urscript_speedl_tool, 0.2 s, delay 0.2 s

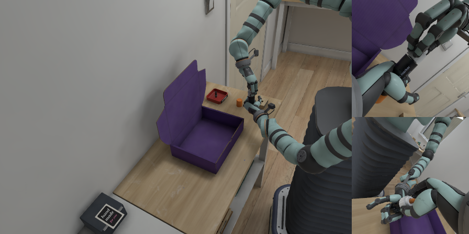R 240 761 945, 7 100 -3, 20 -4 -98, 22, tips 13 21 104, 17 55 106, 3 55 105. L 263 823 993, 39 -4 92, 92 -6 -39, 1, tips 5 -16 104, 16 -30 61, 5 -29 60. Base. Camera 1723, -8 67 73, 99 12 0

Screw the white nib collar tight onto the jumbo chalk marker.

speedl(in_tool([-0.001, 0.002, 0.001, -0.02, 0.01, 2.04]), a=5) # right
rq_move(234) # right
set_thumb([0.000, 0.000, 0.000]) # right
set_index([0.000, 0.000, 0.000]) # right
set_middle([0.000, 0.000, 0.000]) # right
speedl(in_tool([0.000, 0.000, 0.000, 0.00, 0.00, 0.00]), a=5) # left
rq_move(245) # left
set_thumb([0.000, 0.000, 0.000]) # left
set_index([0.000, 0.000, 0.000]) # left
set_middle([0.000, 0.000, 0.000]) # left
set_base([0.000, 0.000, 0.00])
